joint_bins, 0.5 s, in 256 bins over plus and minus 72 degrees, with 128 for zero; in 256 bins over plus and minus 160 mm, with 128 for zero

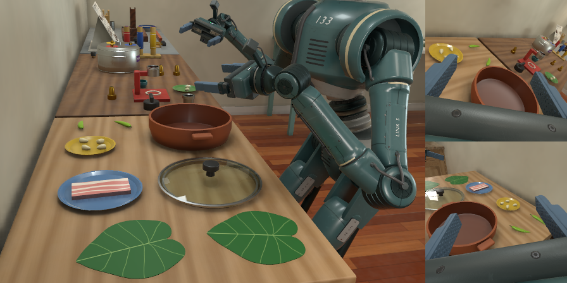R joints -15 42 50 121 -61 74 -62, 364 -351 272, 63 76 -13, 76 -58 30, 101. L joints 8 34 -5 140 -115 52 3, 415 102 242, 61 -78 -14, -75 -62 24, 100. Torso joints 392. Base. Camera 662 1028 466, -24 -89 -38, -97 24 5

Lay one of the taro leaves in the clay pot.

143 153 78 128 86 88 171 78 103 141 157 127 126 134 133 97 128 128 128 128
